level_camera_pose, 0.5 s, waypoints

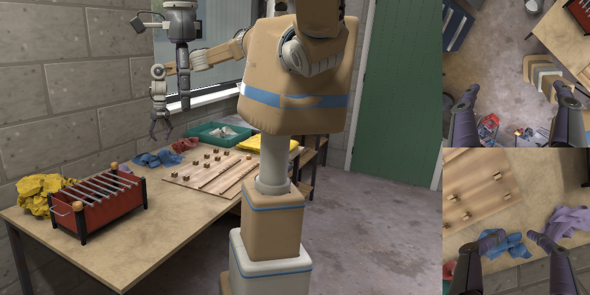R -282 475 1455, -2 100 -1, -84 -2 -54, 36, tips 0 -27 146, 0 26 146. L -70 113 603, 0 100 0, -16 0 99, 126, tips 0 75 146, 0 -74 147. Base. Camera 672, 0 34 94, 100 -1 0
R430619614498600499416498446036t500500500i500500500 L482528401500600500484500599126t500500500i500500500 B500500500

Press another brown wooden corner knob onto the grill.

R435620615499600499417498444036
